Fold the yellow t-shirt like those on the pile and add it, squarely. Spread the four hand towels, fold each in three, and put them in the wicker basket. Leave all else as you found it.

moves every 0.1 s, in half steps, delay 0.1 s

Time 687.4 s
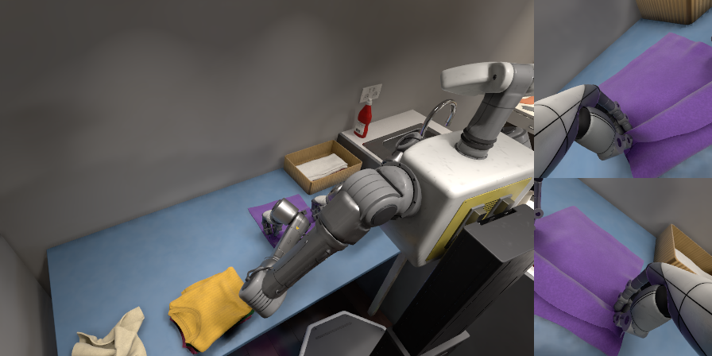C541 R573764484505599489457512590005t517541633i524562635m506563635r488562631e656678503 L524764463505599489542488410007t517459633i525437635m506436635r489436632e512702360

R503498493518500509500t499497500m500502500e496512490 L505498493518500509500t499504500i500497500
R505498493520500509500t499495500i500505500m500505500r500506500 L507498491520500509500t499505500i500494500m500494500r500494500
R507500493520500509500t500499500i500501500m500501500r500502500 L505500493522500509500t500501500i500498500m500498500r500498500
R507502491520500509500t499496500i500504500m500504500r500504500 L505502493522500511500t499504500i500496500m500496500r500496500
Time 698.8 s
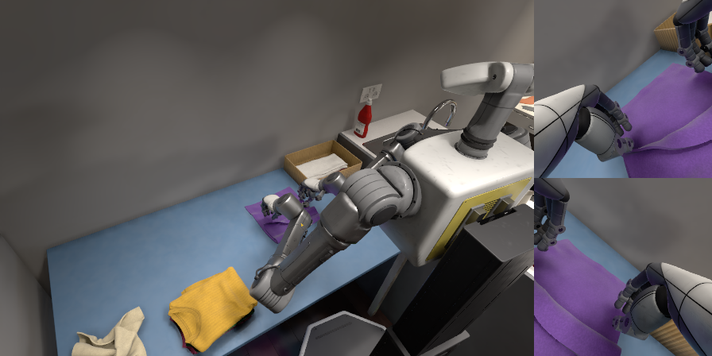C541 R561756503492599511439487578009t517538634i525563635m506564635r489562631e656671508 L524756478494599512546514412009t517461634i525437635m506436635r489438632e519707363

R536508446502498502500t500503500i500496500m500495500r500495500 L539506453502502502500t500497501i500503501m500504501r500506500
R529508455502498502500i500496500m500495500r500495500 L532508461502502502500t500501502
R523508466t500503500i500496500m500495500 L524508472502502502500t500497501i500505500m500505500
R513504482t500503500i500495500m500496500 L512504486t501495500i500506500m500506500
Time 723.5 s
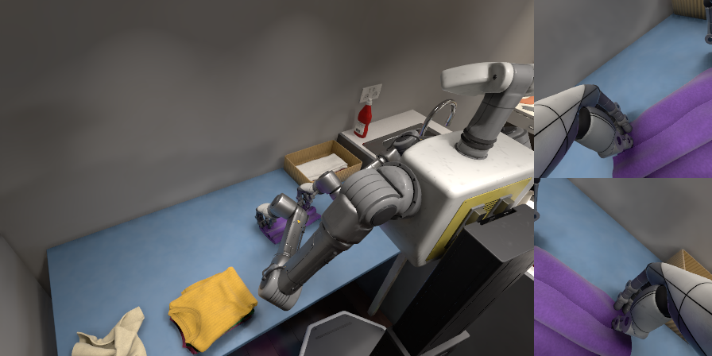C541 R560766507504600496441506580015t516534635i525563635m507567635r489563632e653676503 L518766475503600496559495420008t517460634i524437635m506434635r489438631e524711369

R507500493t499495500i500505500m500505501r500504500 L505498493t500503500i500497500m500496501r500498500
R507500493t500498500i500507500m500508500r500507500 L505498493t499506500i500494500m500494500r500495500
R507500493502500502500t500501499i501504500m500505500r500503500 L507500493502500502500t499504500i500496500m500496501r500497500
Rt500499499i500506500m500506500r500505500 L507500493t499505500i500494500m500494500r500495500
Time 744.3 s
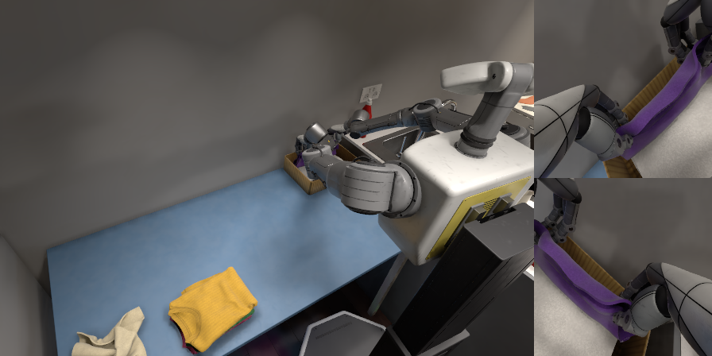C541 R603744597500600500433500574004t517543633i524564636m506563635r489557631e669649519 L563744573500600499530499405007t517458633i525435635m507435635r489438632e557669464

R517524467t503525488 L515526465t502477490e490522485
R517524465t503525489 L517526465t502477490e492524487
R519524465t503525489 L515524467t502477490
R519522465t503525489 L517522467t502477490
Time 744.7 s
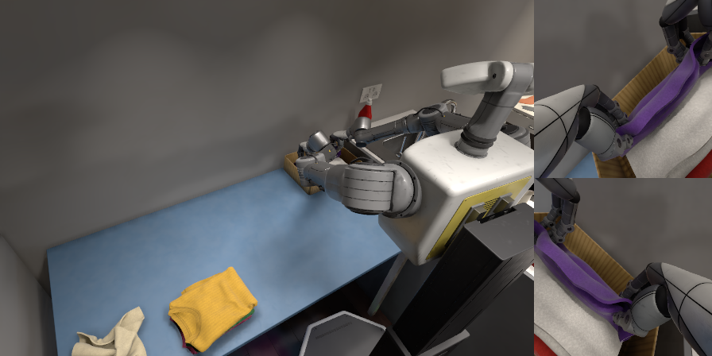C541 R606750592500600500433500575004t517543633i524564636m506563635r489557631e675653518 L567750567500600500530500405007t517458633i525435635m507435635r489438632e552675460

R517520465500500500500t503525488 L517522465t502477490
R515518469t503525488 L513516470500500500500t502477490
R512514474t503525488 L510512476t502477490
R505506483t503525489 L506506485t502477490
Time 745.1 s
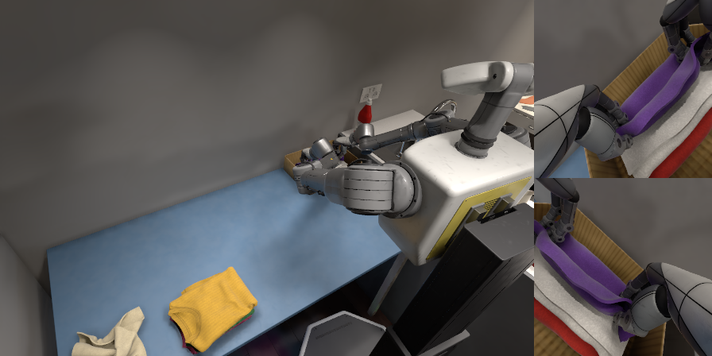C541 R610755586500600500434500575004t517543633i524564636m506563635r489557631e684659515 L570755561500600500530500405007t517458633i525435635m507435635r489438632e549681455

Rt503525489 Lt502477490
Rt503525489 Lt502477490
Rt503525488 Lt502477490
Rt503525488 Lt502477490
Rt503525488 Lt502477490
R501496494t503525489 L501496496t502477490
Rt503525489 L501494494t502477490
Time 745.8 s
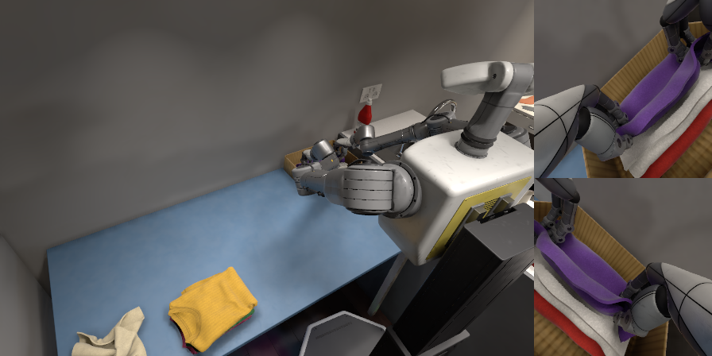C541 R610755585500600500433500575004t517543633i524564636m506563635r489557631e684659515 L571755561500600500530500405007t517458633i525435635m507435635r489438632e549681455

R501496494t503525489 Lt502477490
Rt503525488 Lt502477490
Rt503525488 Lt502477490
Rt503525488 Lt502477490
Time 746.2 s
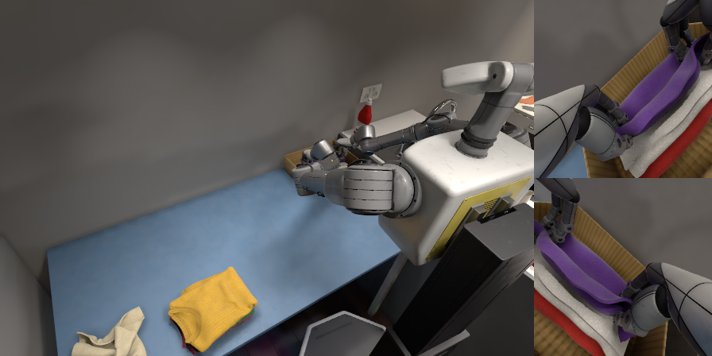C541 R611755585500600500433500575004t517543633i525563636m506563635r489557631e685659515 L571755560500600500530500405007t517458633i525435635m507435635r489438632e548681454

Rt502521491i499484494m500493497 Lt502477490
Rt502518493i499486495m500494497 Lt502477490
R501498494t501517494i499487496 Lt502481493i498513496m500507498
Rt501510496i499491497m500496498r500502500e486494504 L499498494t501485495i498511497m500506498
R503498491500500498500t499499500i500498499m500500499r500506500 L501498494498500500500t501486495i499510497m500505498
Rt499492500i500504499m500504500r500510500 L501498492t500493498i499506498m500503499r500499499
R502500489498500498500t499495500i500501499m500501500r500505500 L503498491t499502500i500501499m500500499r500496499
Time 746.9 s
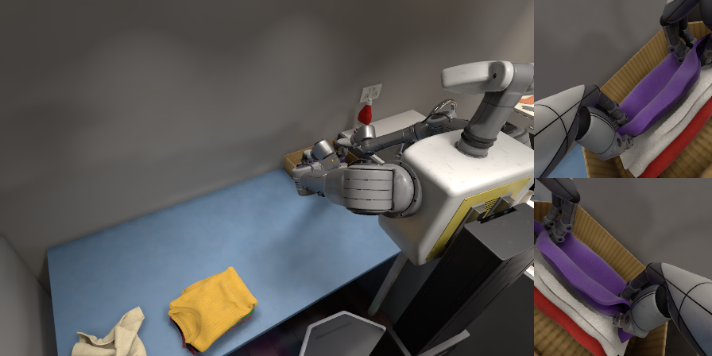C541 R611755584501600500434501575007t517540634i525564636m506563635r489561631e685658515 L571755560500600499530499405008t517459633i525435636m507434635r489438632e549681454

R502498489t499493501i500504500m500504501r500506500 L502498489498500498500t498510501i500495500m500495500r500492500
R502496489498500498500t499496500i500502500m500502500r500502500 L503496491t499506501i500499500m500499500r500496500
R504496487t499495500i500506500m500505500r500506500 L503496491498500498500t499508500i500496500m500497500r500495500
R504496487497500496500t500499500i500502500m500502500r500502500 L502496489496500499500t499504500i500499500r500498500
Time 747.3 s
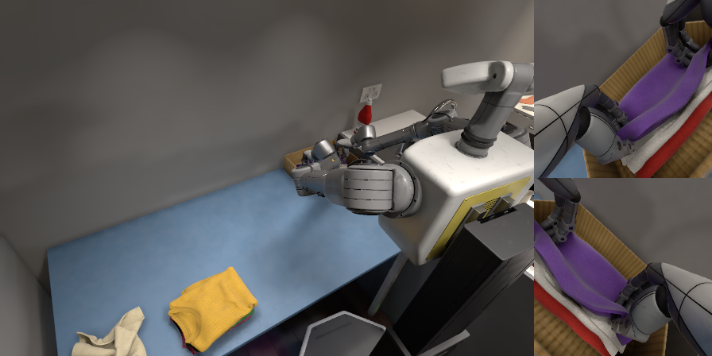C541 R612755583502600498434502575018t516533634i525568635m506567635r489568631e685657516 L572755559501600498530498405019t516467635i525432636m507431635r489432631e548681454

R506496485495500495500t499497500i500504500m500505500r500505500 L504496487494500499500t499505500i500495500m500495500r500495500
R506494485493500495500i500501500m500503500r500502500 L508494485491502497500t500501500i500499500m500498500r500498500
R509494480491500491500t499495500i500505500m500505500r500505500 L511494478487502496500t500503500i500496500m500496500r500496500
R512492474488500488500t500498500i500501500m500501500r500501500 L510492474485500494500t500501500i500498500m500499500r500498500
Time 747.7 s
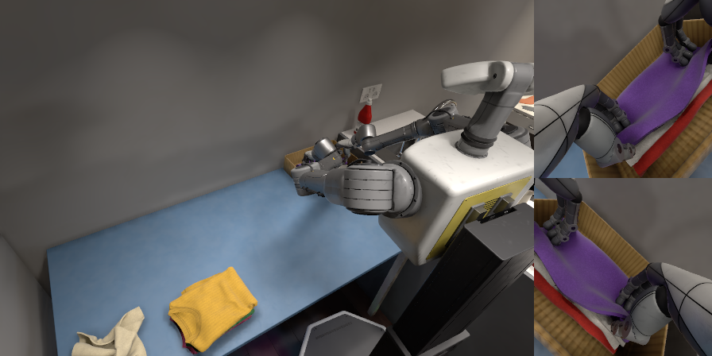C541 R613755581505600494434507575026t515530634i525572635m506572635r489572631e685655517 L573755556502600492530492405027t515471634i525428636m507428635r489428631e548681454

R516488471486500486500t499496500i500504500m500504500r500504500 L512488472483500495500t499504500i500495500m500496500r500495500
R514482473488500490500i500503500r500503500 L510482474485500496500r500497500
R507472481 L507474483491500497500
R504466487 L502466488e485486508
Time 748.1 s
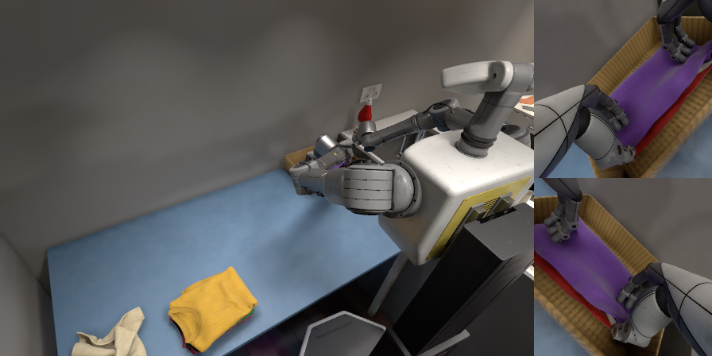C541 R616752576512598486435518574035t514526634i525577635m506577635r489577632e686647519 L576752551506598482529481406035t514475634i525423636m507424635r489423631e546680455

R501458492t500499500i500499500 L503460491
R500458490 L501458492
R500458490 L501458492
R500460490i500501500r500501500 L500460490t500501500m500499500r500499500
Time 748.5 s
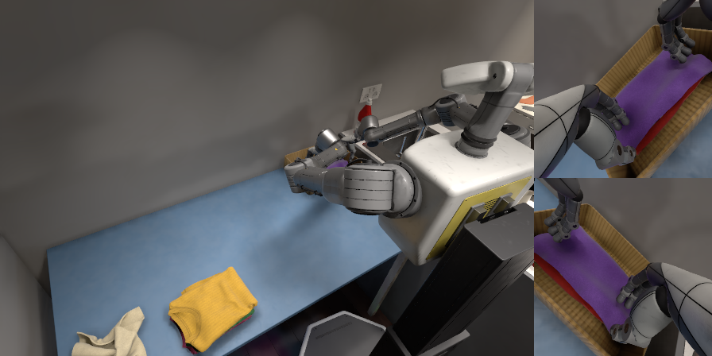C541 R617745575512598486435518574036t514525634i525577635m506577635r489577632e689642520 L576744550506598482529481406035t514475634i525423636m507424635r489423631e542678455

R500460490i500501500e501468506 L500462490500502500500
R498462488500498500500t500499500m500501500r500501500e503468504 L498464490i500499500m500498500r500499500
R498460490500496500500 L498464490502502502500t500501500r500499500
R500462488500496502500t500498500i500501500m500502500r500501500 L496464488502504502500t500502500i500498500r500498500
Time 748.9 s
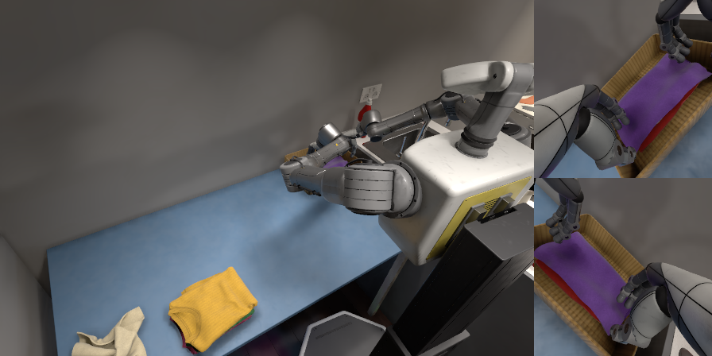C541 R617737573512598487434518573037t514524634i525577635m506577635r489578632e692636521 L577737549506598482528481406037t514476634i525423636m507422635r488422631e538677455

R500460488502496502500 L496464486502504500500
R498462488502496502500t500498500i500502500m500502500r500502500 L498464488502504500500t500502500i500498500m500498500r500498500
R496462488502494502500t500498500 L496466488504506501500
R496466488503494504500t500498500i500502500m500502500r500502500 L496468488504506501500t500502500i500498500r500499500
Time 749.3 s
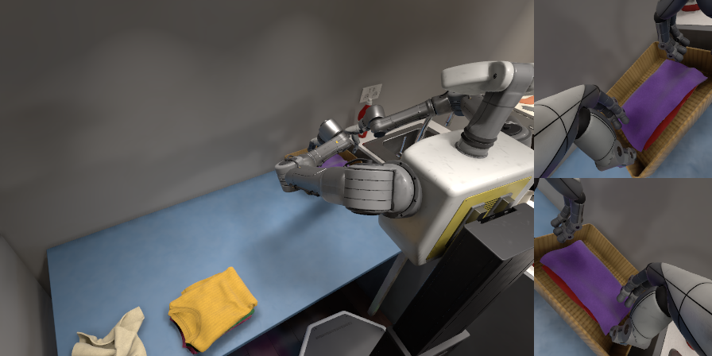C541 R617728571511599489431516571041t514522634i525579635m506580635r489580632e696630520 L576729547504599485525484404041t514478634i525420636m507420635r488420632e533675453

R496472490 L494474489502504500500i500499500r500499500e484488501
R499480492500498502500 L497482492502502500500
R499488494 L499490496
hold
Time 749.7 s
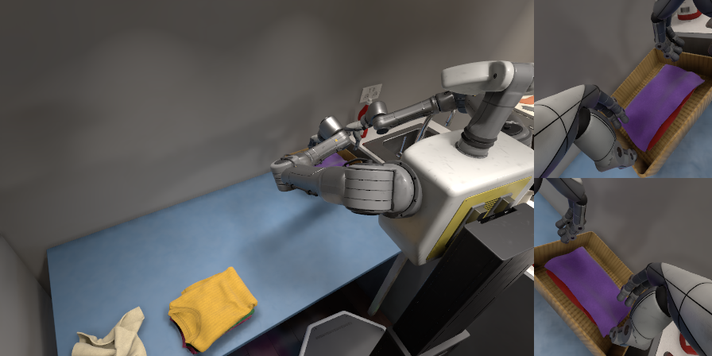C541 R616724570510599490429514569043t514521634i525580635m506581635r489581632e698628520 L576725545503599487523486404043t514479634i525419636m507420635r488419632e530674453

hold
hold
hold
R497498496
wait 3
B500503504
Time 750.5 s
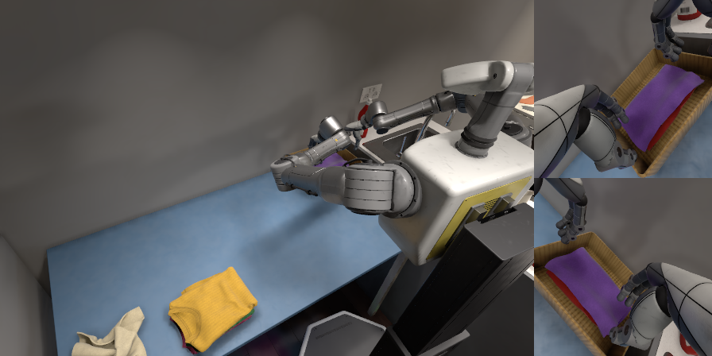C541 R616724570510599490429514569043t514521634i525580635m506581635r489581632e698627520 L576725545504599486523486404043t514479634i525419636m507420635r488419632e530674453

B501508513
B503515524
B504522536
B504529546
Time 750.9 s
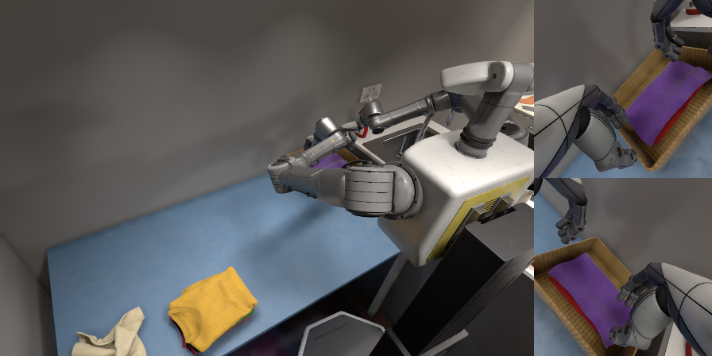C541 R607724569510599490427514567043t514521634i525580635m506581635r489581632e690628522 L568725543503599487527486405043t514479634i525419636m507420635r488419632e524674448

R493498495 B505534555
B506539563
B506544570
B505547575
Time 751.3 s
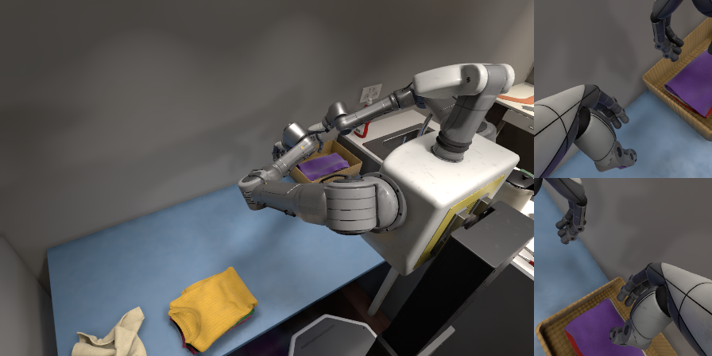C541 R557724557512599492416514552043t514521634i525580635m506581635r489581632e642627525 L523725524506599487544486411043t514479634i525419636m507420635r488419632e495674419

B505549579
B506550581
B506551581
B506550580
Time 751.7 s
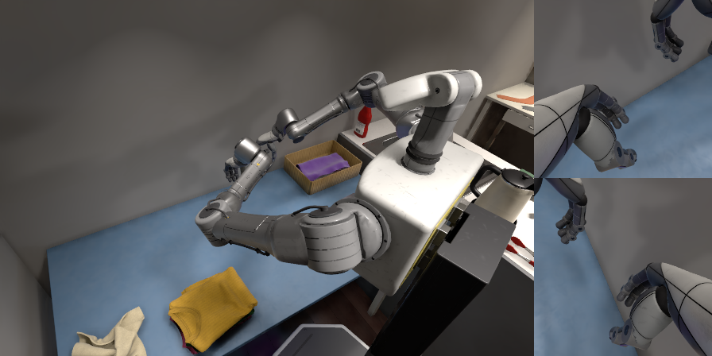C541 R506724533513599495407514534043t514521634i525580635m506581635r489581632e602627521 L479725494509599489561486422043t514479634i525419636m507420635r488419632e476674390

B506548577
B506545573
B505542566
B505537558
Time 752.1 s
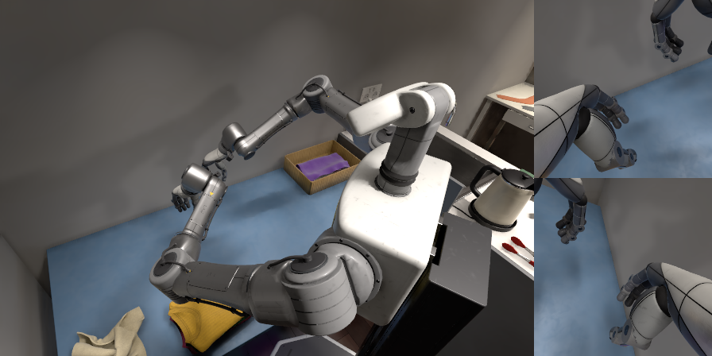C541 R451724490514599498402514510043t514521634i525580635m506581635r489581632e543627500 L435725445511599492578486439043t514479634i525419636m507420635r488419632e457674340

B504531550
B504524541
L504498501 B503518530
B502511518
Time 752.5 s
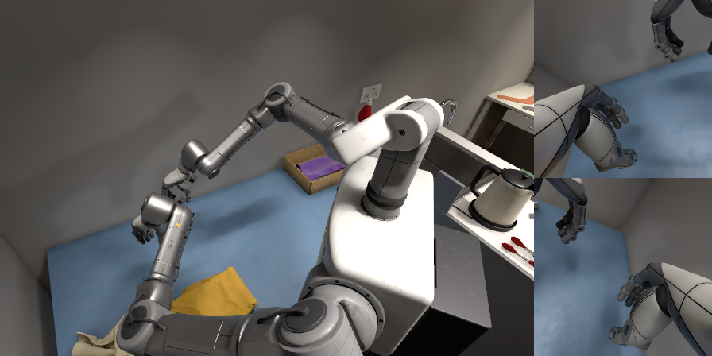C541 R428724463515599500401515498043t514521634i525580635m506581635r489581632e522627487 L418725416512599494585486450043t514479634i525419636m507420635r488419632e453674320

hold
hold
R504498499 L504498501 B500500500
R499500484500498502500 L503496483500500502500
